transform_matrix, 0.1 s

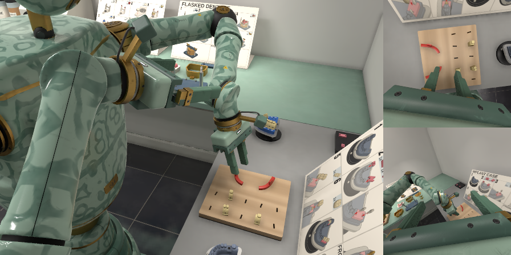R 370 -1 1287, 43 85 -29, 88 -47 -7, 110. L 448 165 966, 31 -6 -95, -33 -94 -5, 36. Base. Camera 548 -469 1533, -29 76 -58, 94 35 0
right matrix: 0.195 0.880 0.433 0.370 0.228 -0.470 0.853 -0.001 0.954 -0.068 -0.292 1.287; gripper: 0.110
left matrix: 0.894 -0.328 0.306 0.448 -0.327 -0.943 -0.056 0.165 0.307 -0.050 -0.950 0.966; gripper: 0.036
base: 0.000 0.000 0.000

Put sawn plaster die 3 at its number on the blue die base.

right matrix: 0.194 0.881 0.432 0.370 0.227 -0.469 0.854 -0.001 0.954 -0.068 -0.291 1.287
left matrix: 0.987 -0.091 0.133 0.441 -0.086 -0.995 -0.044 0.123 0.137 0.032 -0.990 0.959
